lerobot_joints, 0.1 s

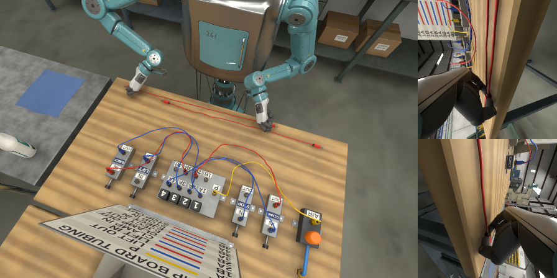R joints 64 67 -122 131 -9 -99 74, 311 -414 3, 3 -74 -67, 100 4 0, 3, tips 17 34 107, 18 58 107, 6 45 63. L joints -16 24 -33 132 -51 -94 18, 284 306 3, -3 74 -67, -100 -4 0, 4, tips 17 -33 107, 18 -59 108, 6 -46 62. Torso joints 370. Base. Camera 788 177 806, -39 -14 -91, -33 94 0
{"right_j1.pos": 64.4, "right_j2.pos": 67.0, "right_j3.pos": -121.8, "right_j4.pos": 131.3, "right_j5.pos": -8.7, "right_j6.pos": -99.4, "right_j7.pos": 74.2, "right_grip.pos": 3, "right_thumb_x.pos": 17.0, "right_thumb_y.pos": 34.0, "right_thumb_z.pos": 106.6, "right_index_x.pos": 18.4, "right_index_y.pos": 58.4, "right_index_z.pos": 106.8, "right_middle_x.pos": 6.4, "right_middle_y.pos": 44.7, "right_middle_z.pos": 62.5, "left_j1.pos": -16.1, "left_j2.pos": 23.8, "left_j3.pos": -33.1, "left_j4.pos": 132.1, "left_j5.pos": -50.5, "left_j6.pos": -94.1, "left_j7.pos": 17.6, "left_grip.pos": 4, "left_thumb_x.pos": 17.0, "left_thumb_y.pos": -33.4, "left_thumb_z.pos": 106.9, "left_index_x.pos": 18.2, "left_index_y.pos": -59.2, "left_index_z.pos": 108.2, "left_middle_x.pos": 6.1, "left_middle_y.pos": -45.7, "left_middle_z.pos": 62.1, "t1.pos": 370.2, "forward.pos": 0.0, "left.pos": 0.0, "turn_left.pos": 0.0}

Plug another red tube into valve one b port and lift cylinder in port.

{"right_j1.pos": 67.3, "right_j2.pos": 68.1, "right_j3.pos": -123.1, "right_j4.pos": 133.6, "right_j5.pos": -7.7, "right_j6.pos": -99.9, "right_j7.pos": 73.4, "right_grip.pos": 0, "right_thumb_x.pos": 21.0, "right_thumb_y.pos": 56.9, "right_thumb_z.pos": 91.3, "right_index_x.pos": 23.4, "right_index_y.pos": 38.5, "right_index_z.pos": 92.7, "right_middle_x.pos": 6.4, "right_middle_y.pos": 44.6, "right_middle_z.pos": 62.6, "left_j1.pos": -15.6, "left_j2.pos": 23.8, "left_j3.pos": -32.8, "left_j4.pos": 133.6, "left_j5.pos": -50.1, "left_j6.pos": -95.3, "left_j7.pos": 15.9, "left_grip.pos": 0, "left_thumb_x.pos": 20.8, "left_thumb_y.pos": -58.2, "left_thumb_z.pos": 90.5, "left_index_x.pos": 23.4, "left_index_y.pos": -36.3, "left_index_z.pos": 91.8, "left_middle_x.pos": 6.1, "left_middle_y.pos": -45.7, "left_middle_z.pos": 62.2, "t1.pos": 371.3, "forward.pos": 0.0, "left.pos": 0.1, "turn_left.pos": 0.0}
